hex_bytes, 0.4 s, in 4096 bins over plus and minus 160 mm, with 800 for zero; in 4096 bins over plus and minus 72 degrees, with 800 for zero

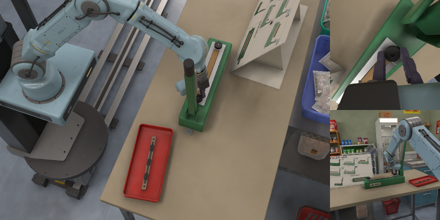R 87 1236 694, 17 94 -29, -86 0 -50, 26. Base. Camera 1329, -3 89 46, 100 3 0

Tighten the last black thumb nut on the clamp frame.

87D82982E630804D02B6A800800800
